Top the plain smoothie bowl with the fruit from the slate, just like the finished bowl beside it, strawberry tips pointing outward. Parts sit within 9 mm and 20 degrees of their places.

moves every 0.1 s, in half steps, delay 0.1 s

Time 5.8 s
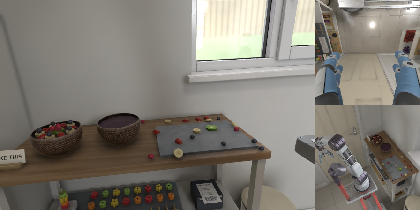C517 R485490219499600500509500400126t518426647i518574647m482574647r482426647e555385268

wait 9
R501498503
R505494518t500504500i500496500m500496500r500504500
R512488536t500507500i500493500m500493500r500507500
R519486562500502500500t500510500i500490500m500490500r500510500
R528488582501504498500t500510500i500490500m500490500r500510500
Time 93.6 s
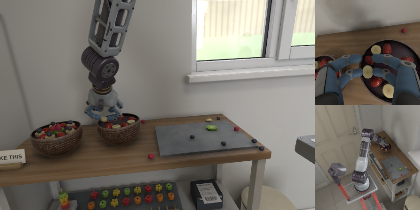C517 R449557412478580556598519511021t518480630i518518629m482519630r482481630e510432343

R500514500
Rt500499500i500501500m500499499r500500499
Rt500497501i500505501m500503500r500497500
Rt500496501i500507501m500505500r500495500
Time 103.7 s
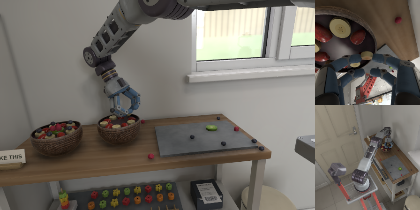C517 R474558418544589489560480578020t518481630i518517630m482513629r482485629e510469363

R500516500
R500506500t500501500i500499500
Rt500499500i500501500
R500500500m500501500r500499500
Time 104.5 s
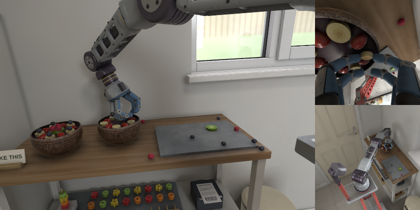C517 R474560418544589489560480578025t518479631i518519631m482515629r482484629e510471363

Rt500495500m500509501r500493501
Rt500498500r500494501
hold
hold
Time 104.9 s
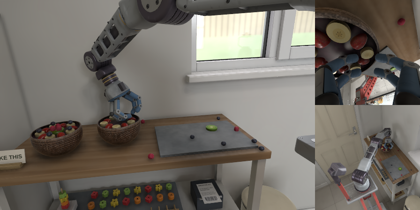C517 R474560418544589489560480578034t518475631i518525631m482524630r482477630e510471363

Rm500501500
Rr500499500
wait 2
R503484499
R511468501500498500500t500499500i500501500m500502500r500498500
R536466504502494505500t500495500i500505500m500506500r500495500
R563476503504490511500t500493500i500507500m500507500r500493500
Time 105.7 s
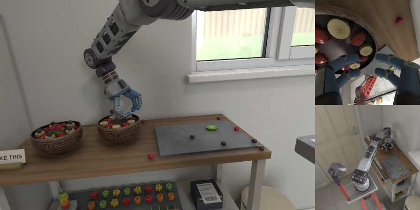C517 R475557418544589490559480578034t518475631i518525631m482524630r482475630e511467363

R583486502506484516500
R591500503508478521500t500497500
R593508504506474525500
R587512503505474527500
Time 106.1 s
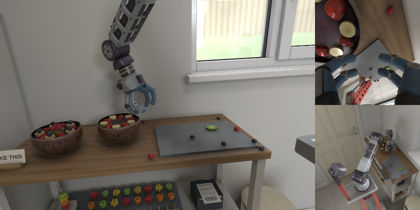C517 R493554420532595500550483585047t518468631i518531631m482531630r482469630e525436362

R576516503505476527500
R572516503505476527500
R570516502504476529500
R568516501502476529500
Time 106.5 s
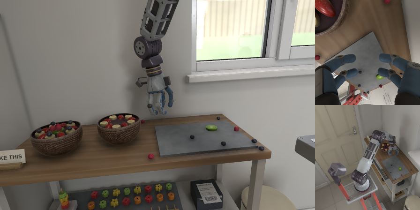C517 R509558421512599507537489592048t518468631i518532631m482531630r482469630e539424363

R565516502501476527500
R562516500501476527500
R558514499500480524500
R555514500499482522500
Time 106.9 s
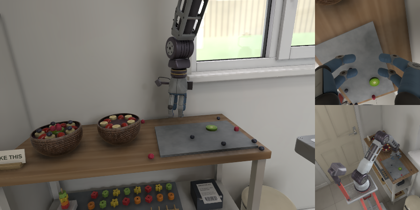C517 R521560421493599509524493597048t518468631i518532631m482531630r482469630e549421366

R555516500499482522500
R560516500499482522500
R567518499497484521500
R574520497498484519500
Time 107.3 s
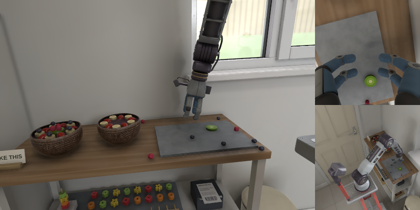C517 R535564421475597505511497599048t518468631i518532631m482531630r482469630e565422372

R567520499498488514500
R551516500498492510500
R529510498
R512504499
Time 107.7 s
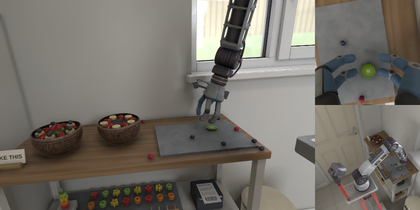C517 R548568420466594501504500600048t518468631i518532631m482531630r482469630e575425376

R500502500500498500500
hold
hold
R502516501
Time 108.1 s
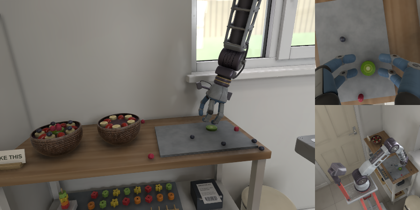C517 R549568420466594501503500600048t518468631i518532631m482531630r482469630e575425376

R504532502
R504536500
R502530501
R502522501
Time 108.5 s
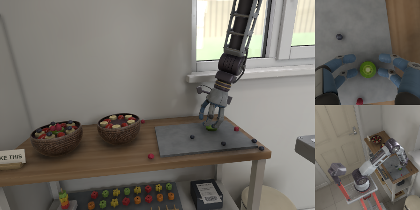C517 R549573420466594501502500600048t518468631i518532631m482531630r482469630e575429379

R502514501
R502506501
hold
hold
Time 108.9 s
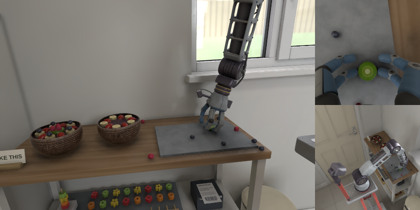C517 R549577420466594501502500600048t518468631i518532631m482531630r482469630e575431381

hold
Rt500503500i500497500m500497500r500503500
Rt500504500i500495500m500495500r500505500
hold
Rt500504500i500496500r500504500
Rt500502499i500498499m500497499r500502499
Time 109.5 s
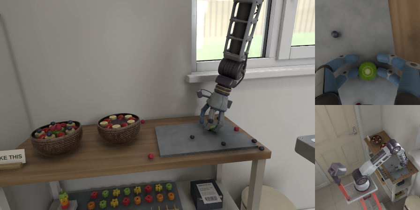C517 R549577420466594501502500600039t518472631i518527631m482528631r482472631e575431381

Rr500502499
Ri500499499r500502499
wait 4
R498498499
R496490498
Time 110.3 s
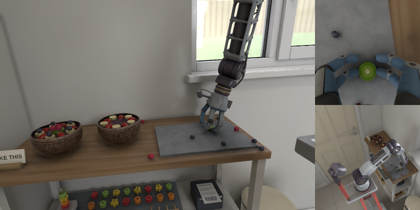C517 R549577420466594501503500600036t518474630i518526630m482528630r482472630e575431380

R494476499
R478460499500502500500
R453444497
R430440494500502500500
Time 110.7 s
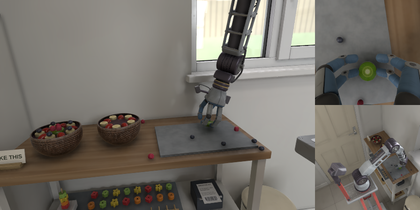C517 R546571420466594501504500600036t518474630i518526630m482527630r482472630e574428378

R415446493500504500500
R404456492500506500500
R398462492500506500500t500502500i500498500m500497499r500504499
R396470491500506500500
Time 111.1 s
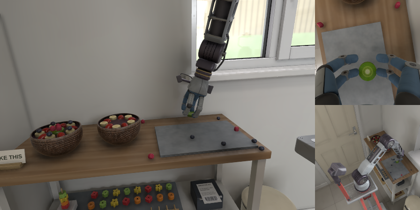C517 R527560419466594503507500600036t518474630i518526630m482527630r482472630e564420370

R392476493500506500500
R392482493500506500500
R393486492500508500500
R393488492499508502500
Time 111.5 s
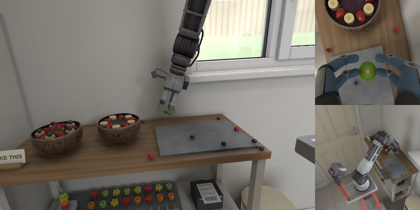C517 R504555417467594504511500599032t518475630i518524630m482527630r482473630e551418365

R391490493499506502500
R391494493500506500500
R392498491500506500500
R395500493500506500500
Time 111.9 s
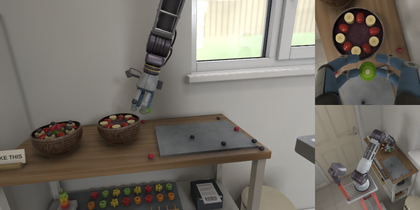C517 R478553415467594506517500599032t518475630i518524630m482527630r482473630e535423360

R400500492
R415502493502502501500
R438502495
R461500497499502502500
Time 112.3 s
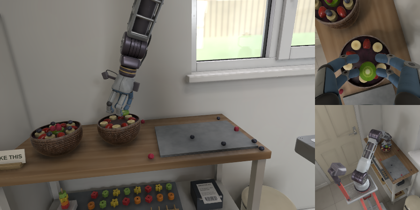C517 R459553414467594507519499598032t518475630i518524630m482527630r482473630e526429357

R483500499
hold
hold
hold
hold
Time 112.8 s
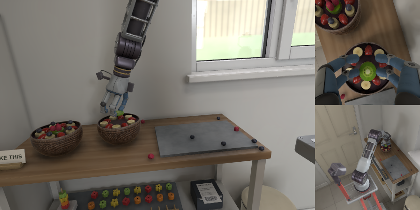C517 R457553413467594506520500598032t518475630i518524630m482527630r482473630e525430357

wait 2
R499514497
R500528496
R501532494502500501500
R500526496
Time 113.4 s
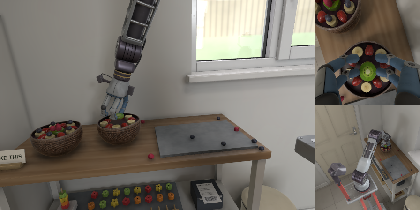C517 R457557413466594506520500598032t518475630i518524630m482527630r482474630e524431358

R499520497
R500512500
Rt500498500i500502500m500499500r500501500
Rt500496500i500505500m500502500r500498500
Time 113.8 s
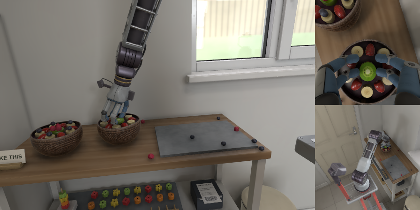C517 R457561412466594507520500598032t518475630i518524630m482527630r482474630e523434358

Rt500494501i500507501m500504501r500496501
Rr500496501
Rr500497500
hold
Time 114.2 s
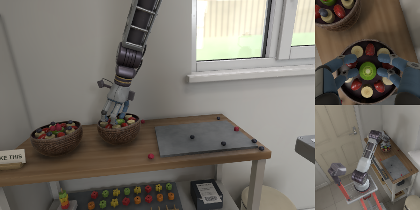C517 R457561412466594507520500598045t518469631i518531631m482530631r482469630e523434358

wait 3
R503484499
R510468498500498500500i500498500m500498500r500502500
R540462495500494500500t500503500i500495500m500494500r500505500
R574472489500490500500t500507500i500491500r500508500
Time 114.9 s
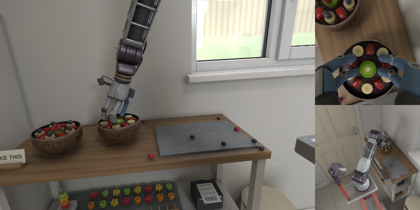C517 R459556412466594507518499598045t518469631i518530631m482530631r482470630e526429357

R595484485500486500500i500495500m500495500r500505500
R603502484498482499500i500495500m500495500r500505500
R605512483498480499500t500502500i500496500m500495500r500505500
R606518482500478500500t500502500
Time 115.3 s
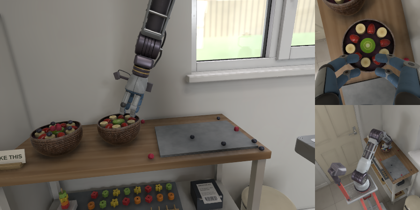C517 R477554409466594504509500600032t518476631i518524631m482524631r482476630e534422358

R604524481500476500500t500502500
R603528482500476500500t500501500r500500501
R603530484500478500500t500501499i500496499m500496499r500503499
R601530483500480500500t500501500i500499500m500499500r500501500
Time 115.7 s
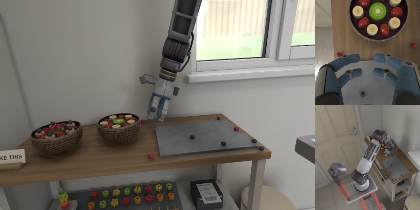C517 R499559405465594498493499600027t518478631i518520631m482520631r482480630e545419362

R596532484500482500500i500499499m500499499
R588532486501486498500t500502500i500501500m500502500r500499500
R569528490499490497500
R545520493t500501500
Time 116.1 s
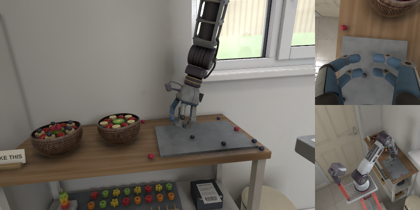C517 R520565402466594494480499598024t518479631i518519630m482519630r482481630e556420368

R522510495500498500500
hold
R500500500
hold
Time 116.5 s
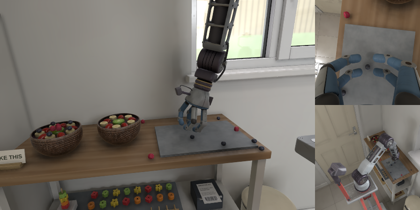C517 R526568401466594493477499597023t518480631i518519630m482520630r482480630e559421370

R500502500
R500518500
R500534500498500499500
R497538501
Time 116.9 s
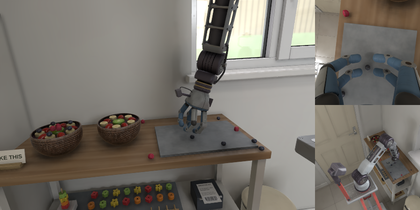C517 R526571401467594492478500597023t518480631i518519630m482520630r482480630e558424372

R498532499
R500522500
R502514501
hold
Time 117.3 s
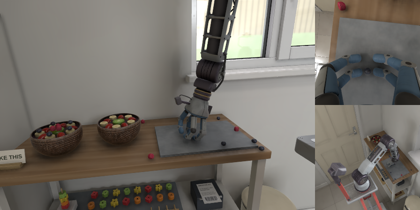C517 R526576401467594492477500597023t518480631i518519630m482520630r482480630e557428375

R500502500
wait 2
Rt500504500i500497500m500497500r500503500
Rt500505500i500496500m500495500r500505500
Rt500505500i500496500
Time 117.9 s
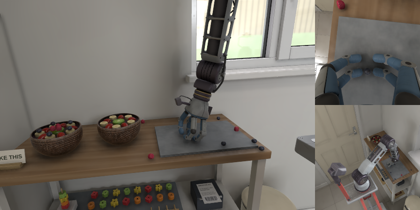C517 R526577401467594492477500597019t518483631i518517630m482518630r482482630e557429375

Rt500504500i500496500m500495500r500505500
Rt500499500i500499500m500499500r500501500
Rt500500499i500497499m500497499r500503499
hold
Rt500502499i500497499m500497499r500503499
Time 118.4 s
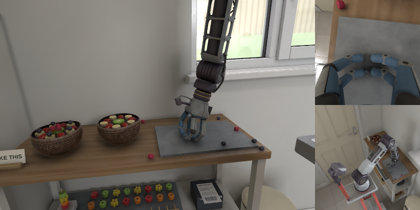C517 R526577401467594492477500597012t518485630i518513630m482514630r482486630e557429375

Rm500497499
hold
hold
R500498500
R498490499
